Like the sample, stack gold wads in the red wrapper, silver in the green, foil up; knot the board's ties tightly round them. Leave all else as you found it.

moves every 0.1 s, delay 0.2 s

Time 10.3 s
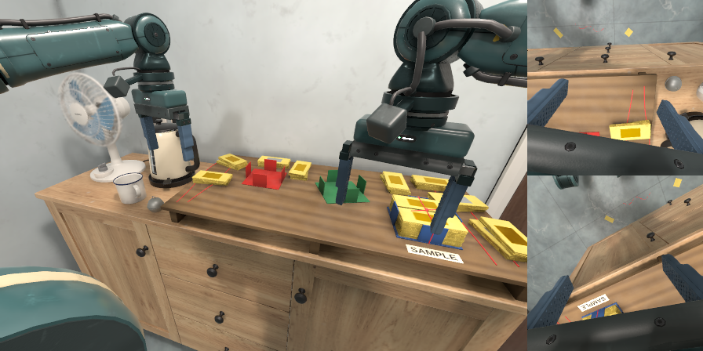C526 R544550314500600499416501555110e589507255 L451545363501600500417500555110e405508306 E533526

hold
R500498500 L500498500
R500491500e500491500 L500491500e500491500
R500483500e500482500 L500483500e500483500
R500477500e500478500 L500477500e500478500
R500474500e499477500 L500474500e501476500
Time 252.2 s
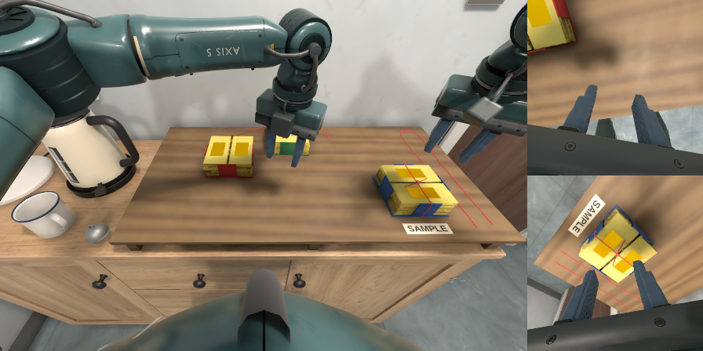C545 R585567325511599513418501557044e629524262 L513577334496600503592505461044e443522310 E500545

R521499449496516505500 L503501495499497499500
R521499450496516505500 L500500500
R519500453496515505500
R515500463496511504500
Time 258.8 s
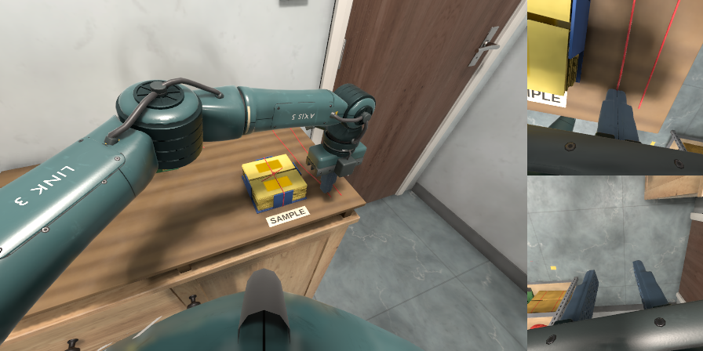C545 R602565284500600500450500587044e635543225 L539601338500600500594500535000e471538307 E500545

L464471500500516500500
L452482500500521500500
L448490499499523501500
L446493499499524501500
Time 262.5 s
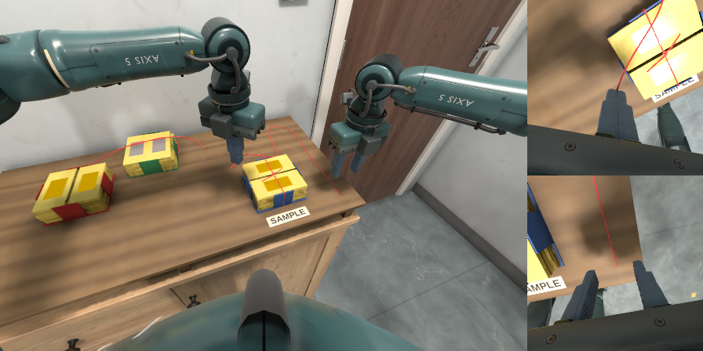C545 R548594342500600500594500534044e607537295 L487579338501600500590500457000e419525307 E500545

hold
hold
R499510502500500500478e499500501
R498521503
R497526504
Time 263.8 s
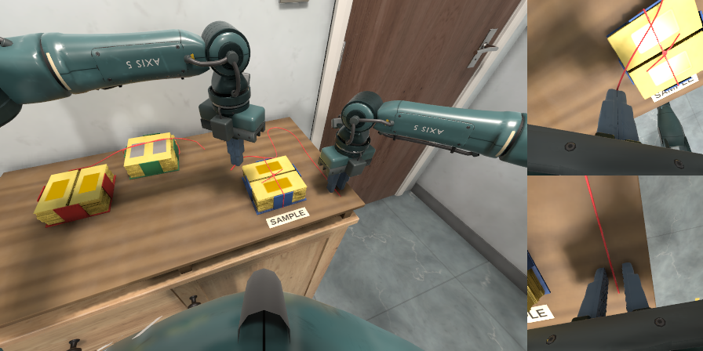C545 R547610345500600500594500534019e604544297 L487580338501600500590500457000e419526307 E500545

hold
hold
R499501499 L498499500500501500500
R499491499 L488494497500505500500
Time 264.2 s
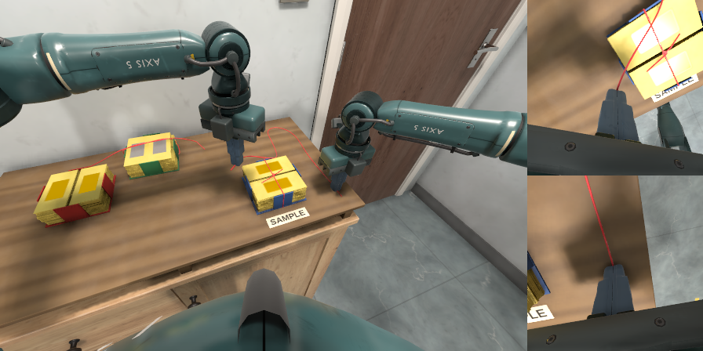C545 R547610345500600500594500534000e604544297 L487580338501600500590500457000e419526307 E500545

R499478499 L476487494500510500500
R499463499 L463480491500515500500
R499455498 L456476489500519500500
R499450496 L452475489499520500500
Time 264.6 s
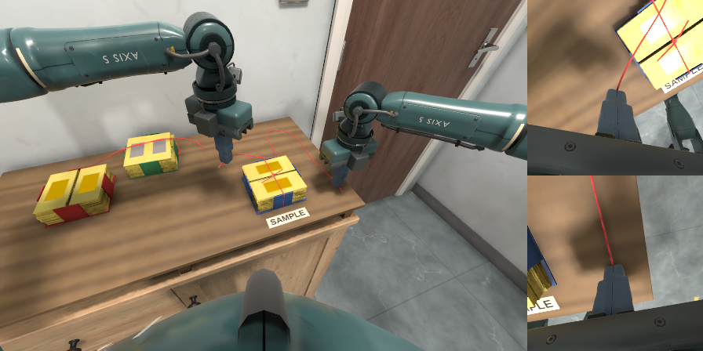C545 R547603344500600500594500534000e605542296 L480576336501600500585500448000e414525305 E500545

R498450494500498500500 L452475489499520501500
R497452491500487500500 L452475489499520501500
R496453489500476499500e498478497 L452475489499520500500
R495453486500471499500e497478497 L451475488500521500500
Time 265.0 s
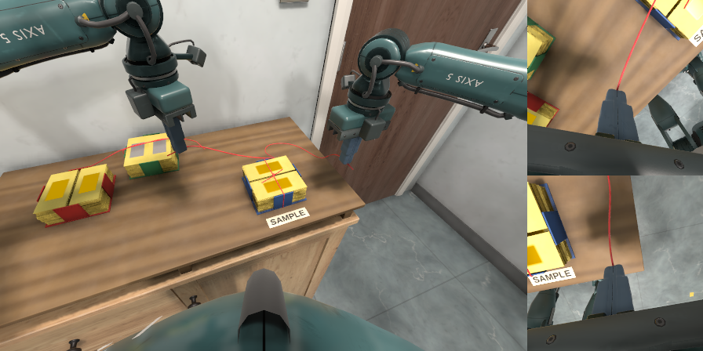C545 R547582342500600500593500537000e606534295 L459565332500600500566500425000e398523295 E500545

R494454484499471500500e496481498 L452475488500521501500
R494454483499471500500e496480497 L453474489499520501500e478494470
R494457484500472500500e496473494 L454476490499520500500e482491470
R494464486500476500500e496471492 L460479491500517500500e485491473
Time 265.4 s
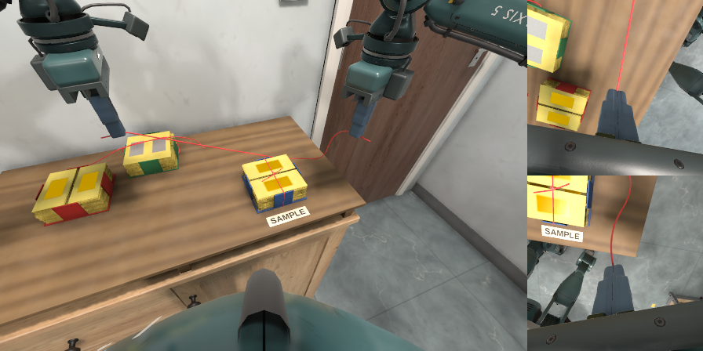C545 R545563337500600500573500568000e605524294 L441555327500600501543501410000e385523282 E500545

R496473489500483500500e496477493 L469485492500513501500e490495481
R499486494500491500500e498488496 L484492496499507501500e496498491
hold
L500500501
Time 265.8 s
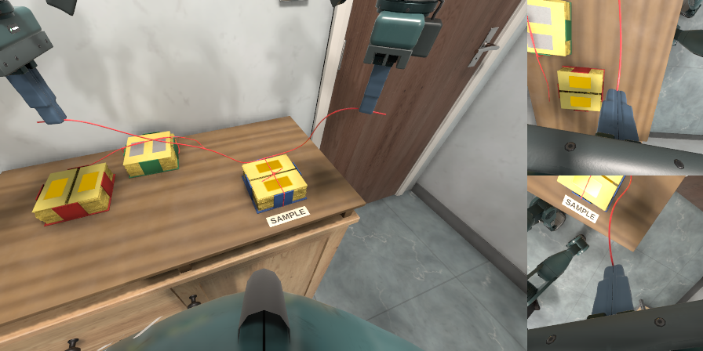C545 R542547331500600500544500590000e603513291 L423546323500600501519501402000e378520271 E500545

hold
hold
hold
hold
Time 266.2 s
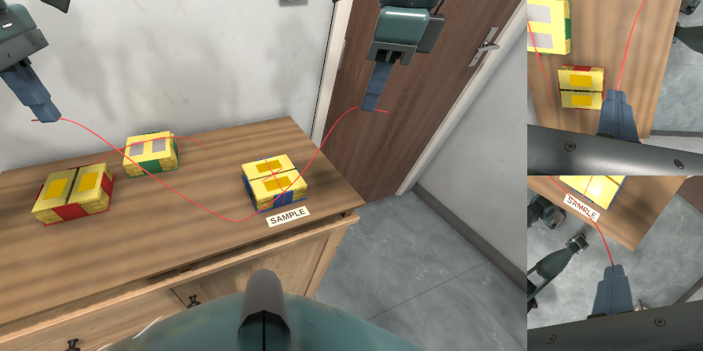C545 R542546330500600500542500591000e603512291 L422545323500600500517500402000e378519270 E500545

hold
hold
hold
hold
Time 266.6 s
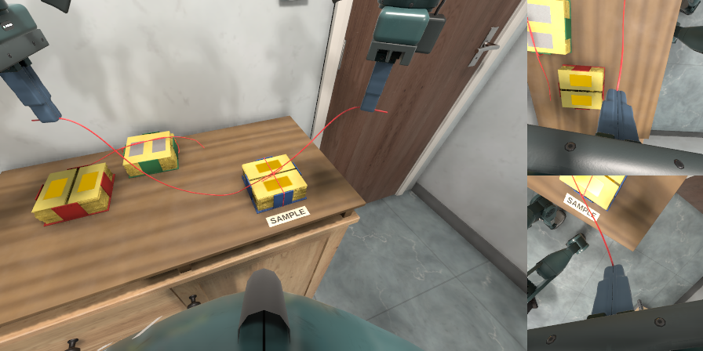C545 R542546330500600500542500591000e603512291 L422545323500600500518500402000e378519270 E500545

hold
hold
hold
hold
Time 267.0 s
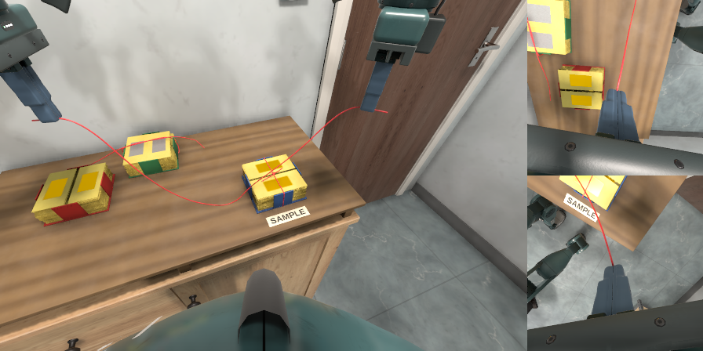C545 R542546330500600500542500591000e603512291 L422545323500600500518500402000e378519270 E500545

hold
B500501501
B499504505
B498510512
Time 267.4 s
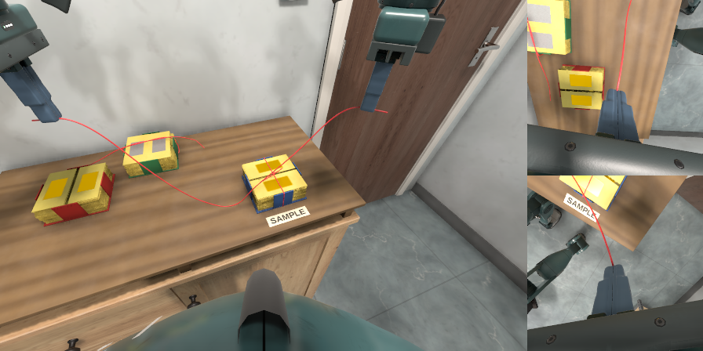C545 R542546330500600500542500591000e603512291 L422545323500600500518500402000e378519270 E500545

B496516519
B495522525
B494527531
R499500500 B493530536
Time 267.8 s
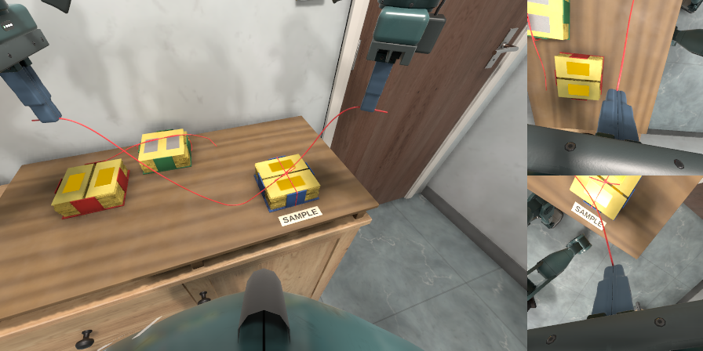C545 R542546330500600500542500591000e605512290 L422545323499600500518500402000e379519271 E500545

B492532539
B491534541
B491535541
B492534540
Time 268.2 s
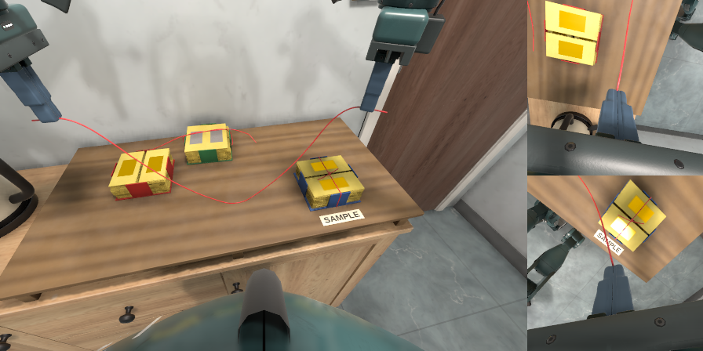C545 R542546330500600500542500591000e606512290 L422545323500600500518500402000e381519272 E500545

B492532538
B493528534
B494524529
B495520524
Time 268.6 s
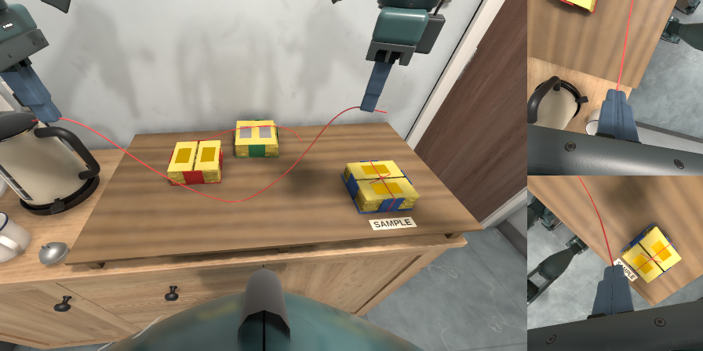C545 R542546330500600500542500591000e605512290 L422545323500600500518500402000e380519272 E500545

B497514517
B499508510
hold
hold
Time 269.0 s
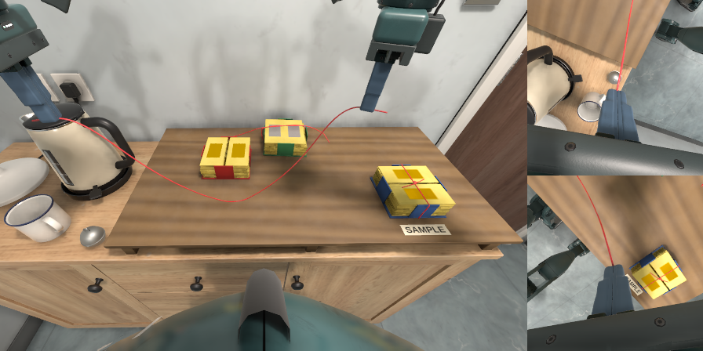C545 R542546330500600500542500591000e604512291 L422545323500600500518500402000e379519271 E500545

hold
hold
hold
hold
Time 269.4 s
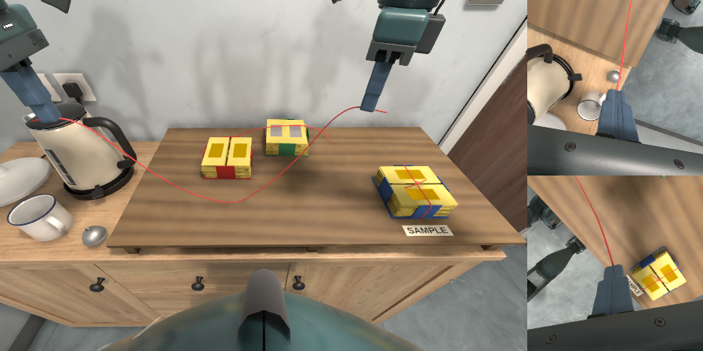C545 R542546330500600500542500591000e603512291 L422545323500600500518500402000e378519270 E500545

hold
hold
hold
hold
hold
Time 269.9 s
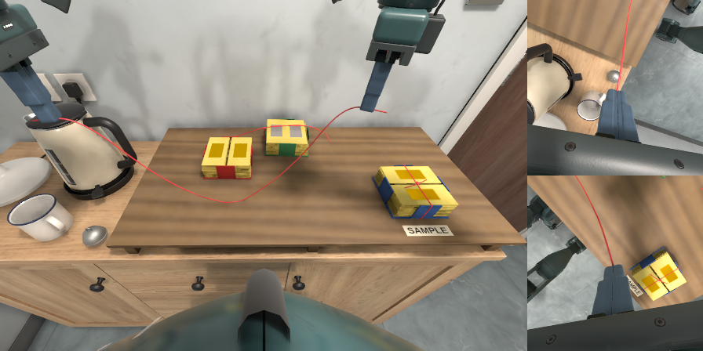C545 R542546330500600500542500591000e603512291 L422545323500600500518500402000e378519270 E500545

R512505501500498500500 L503511503500501500500
R525510502500495500500 L506522506500503500500
R537516502500493500500 L510533509500504500500
R544519502500492500500 L512541511500505500500
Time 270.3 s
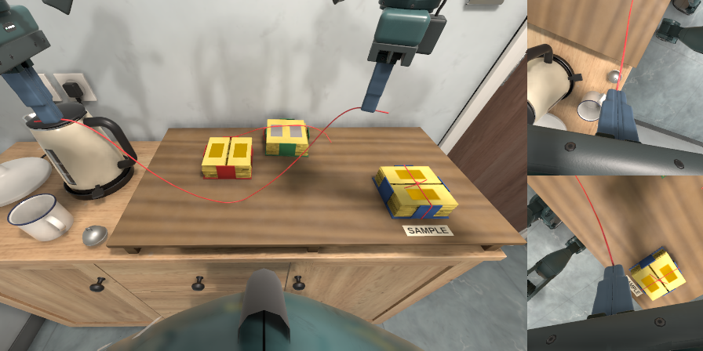C545 R543546330500600500542500591000e604513290 L422545323500600500517500402000e378520270 E500545

R548520503500491500500 L513545512500506500500
R548520503500491499500 L513545512500506500500
R548520503500491499500 L512544512500506500500e504510510
R548521503500491500500e520513476 L511543512501505499500e505509510
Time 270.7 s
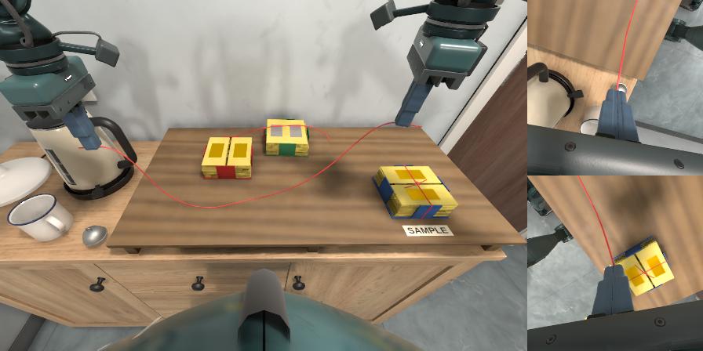C545 R560553331500600500532500595000e616521282 L427561327500600499511500401000e379525274 E500545

R548520503500491500500 L510536510501504499500
R548520503500491499500 L508527507500504500500
R547520503500491499500 L504514504
R548520503500491500500
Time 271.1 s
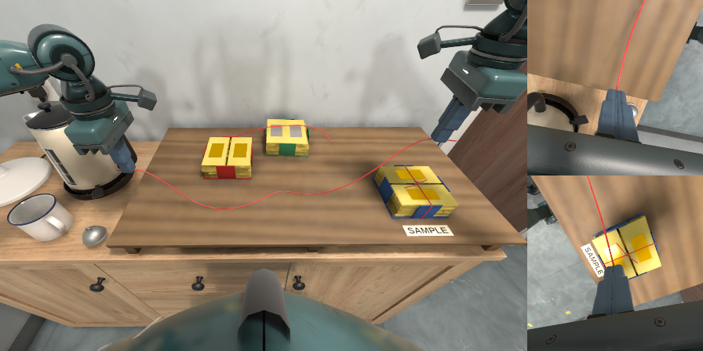C545 R581562333500600500519500598000e624527272 L432580333500600500503500400000e381529279 E500545

R545520502500492500500
R542519502500493499500
R533517502501496499500
R523516501 L500501500
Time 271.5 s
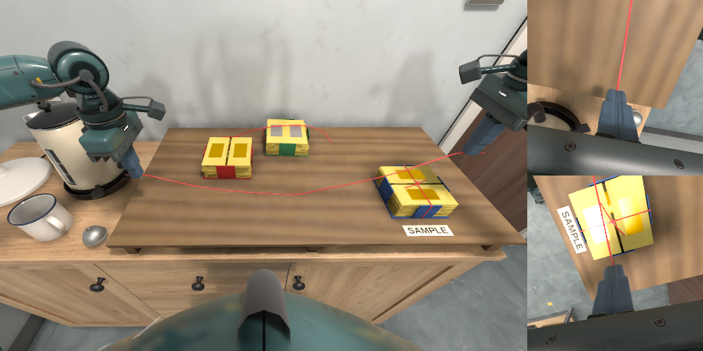C545 R604572334500600499504501600000e629532265 L433585334500600500500500400000e382531280 E500545

R512517500 L500510500
R502519500500500500500 L500521500
R498521501 L499533500
R497521500 L499538499
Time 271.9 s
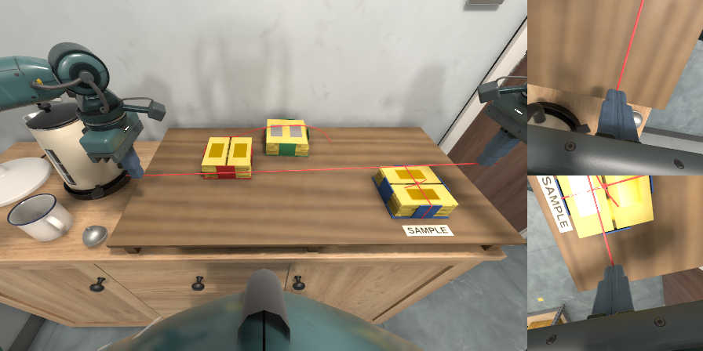C545 R614579334500600500500500600000e631535261 L434586334500600500500500400000e381531280 E500545

R497521500 L500533499
R498519500 L500524500
R499511500 L500518500
L500514500501500500524
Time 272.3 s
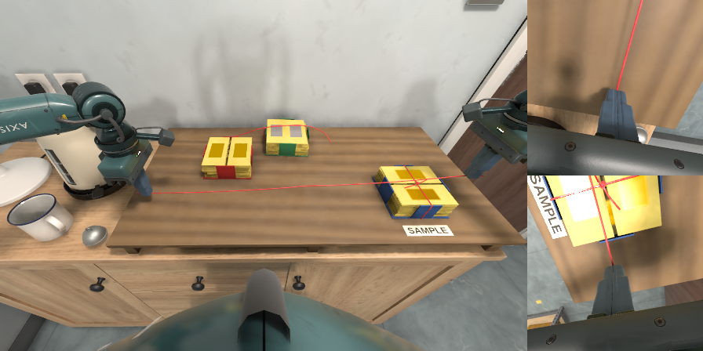C545 R614589334500600500500500600000e631537261 L434601334500600500500500400000e382537281 E500545

L500507500
hold
hold
hold
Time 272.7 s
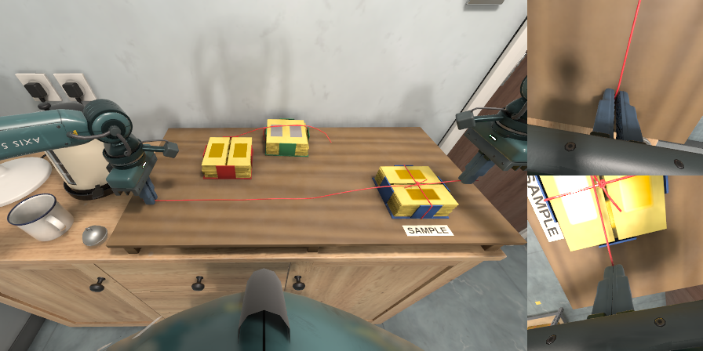C545 R613592334500600500500500600000e631538261 L434607334500600500500500400005e382539281 E500545

hold
hold
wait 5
L500488499e500492499
Re499496501 L500474500499500500538
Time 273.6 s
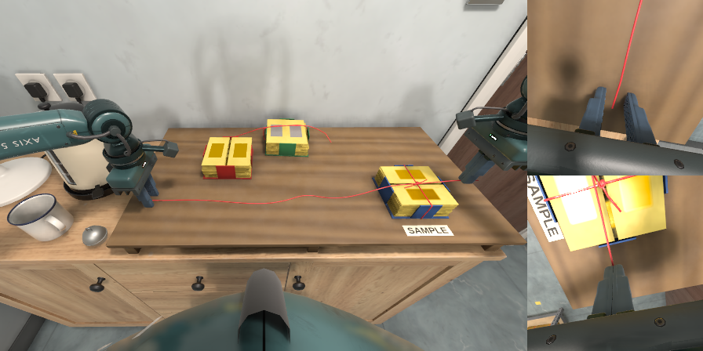C545 R613592334500600500500500600000e631538261 L434607334500600501500501400023e382539281 E500545

R500500500 L503463501500502500500
L507463502500505500500
L516473505499517500500
L527484508499529500500
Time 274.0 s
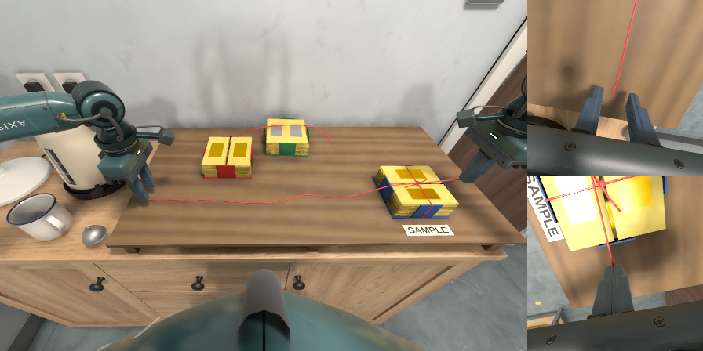C545 R613591334500600500500500600000e631537261 L434597334500600500499500400034e382534281 E500545

L533492509500534500500
L533494509500535500500
L533496509499535500500
L533498509499535499500
